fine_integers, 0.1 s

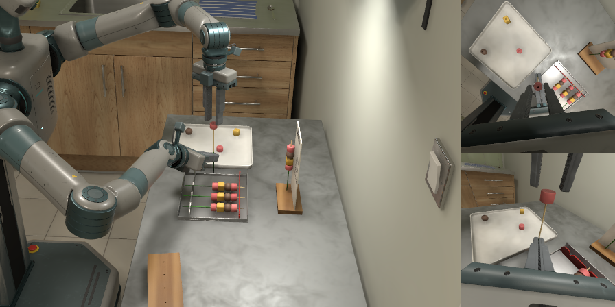R 638 -26 60, 54 72 -44, 80 -60 0, 2. L 637 -27 197, 0 0 -100, 80 -60 0, 31. Base. Camera 695 -1573 1005, 0 86 -51, 100 2 3
63840,-2601,6019,-20800,-10385,-13025,160,63727,-2720,19720,28077,14065,1,3131,0,0,0

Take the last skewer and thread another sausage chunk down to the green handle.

63844,-2594,5942,-20828,-10395,-12988,0,63754,-2720,19698,28076,14075,-5,3130,5,8,4
